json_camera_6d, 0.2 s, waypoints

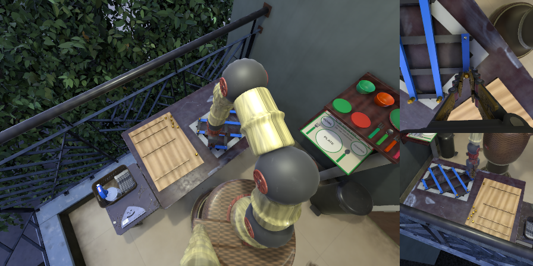R 73 68 1067, 0 43 90, -9 90 -43, 14. Base. Camera 1682, 0 -43 -90
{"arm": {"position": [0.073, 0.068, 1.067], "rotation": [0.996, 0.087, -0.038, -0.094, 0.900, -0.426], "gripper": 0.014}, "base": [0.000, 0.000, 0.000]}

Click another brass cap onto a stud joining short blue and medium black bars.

{"arm": {"position": [0.073, 0.070, 1.069], "rotation": [0.994, 0.099, -0.040, -0.107, 0.900, -0.424], "gripper": 0.000}, "base": [0.000, 0.000, 0.001]}
